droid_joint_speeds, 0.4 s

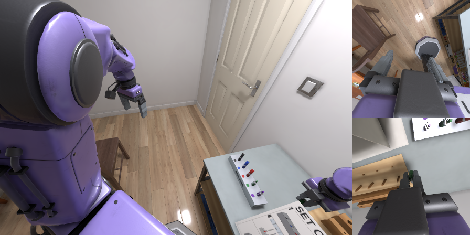R joints 121 59 39 100 -56 -78 -74, 498 -350 174, -1 -1 -100, 79 61 -2, 14. L joints 170 -14 -38 113 42 -81 -21, 383 411 422, 0 0 -100, 0 -100 0, 94. Torso joints 797. Base. Camera 123 43 759, 63 37 -68, 51 -86 0

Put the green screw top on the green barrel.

[-0.36, -0.49, 0.43, -0.12, 0.02, -0.06, -1.42, 1.00, -0.01, 0.01, 0.00, -0.02, 0.00, -0.01, 0.01, 0.00, -0.002, 0.000, 0.000, 0.000]
